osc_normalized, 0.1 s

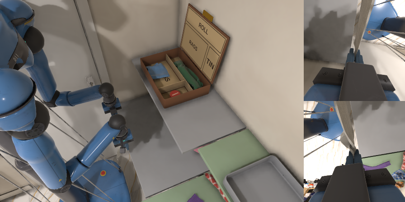R 316 -112 230, 1 -1 -100, 100 -1 1, 6. L 316 108 230, 1 0 -100, -100 0 -1, 7. Base. Camera 303 -669 1196, 20 63 -75, 93 -36 -5

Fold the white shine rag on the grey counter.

[0.038, 0.000, -0.068, 0.000, 0.000, 0.000, 1.00, 0.038, 0.001, -0.073, 0.000, 0.000, 0.000, 0.86, 0.000, 0.000, 0.000]
